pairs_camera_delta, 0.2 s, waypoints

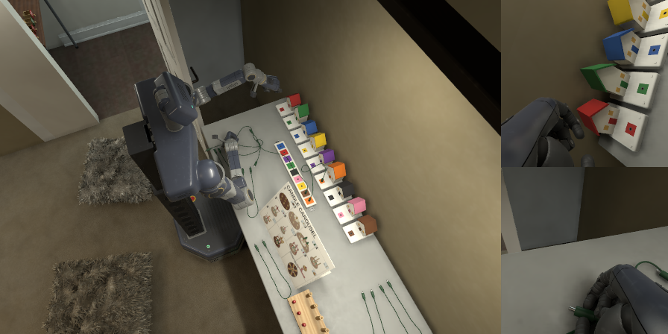R -155 -149 1878, -41 25 88, 36 -84 41, 4, tips 18 33 106, 18 60 108, 6 43 74, -10 40 66, -22 39 60. L 125 -426 1789, 8 12 99, -99 -12 10, 12, tips 18 -28 106, 18 -65 107, 7 -44 75, -10 -41 66, -21 -39 59. Base. Camera 1607, -3 -45 -89

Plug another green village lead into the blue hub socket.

R: position x=+0 y=+1 z=+1 grip=-4 thumb thumb_x=+0 thumb_y=+1 thumb_z=+1 index index_x=+1 index_y=-5 index_z=+0 middle middle_x=+0 middle_y=+0 middle_z=+0 ring ring_x=+0 ring_y=+0 ring_z=+0 little little_x=+1 little_y=+0 little_z=+0 | L: position x=+0 y=+0 z=+0 rotation rx=+0.0 ry=-0.1 rz=+0.0 grip=+1 thumb thumb_x=+0 thumb_y=+1 thumb_z=+0 index index_x=+0 index_y=+0 index_z=+0 middle middle_x=+0 middle_y=+0 middle_z=-1 ring ring_x=+0 ring_y=+0 ring_z=+0 little little_x=+0 little_y=+0 little_z=+0 | base forward=+0 left=+0 turn_left=+0.0
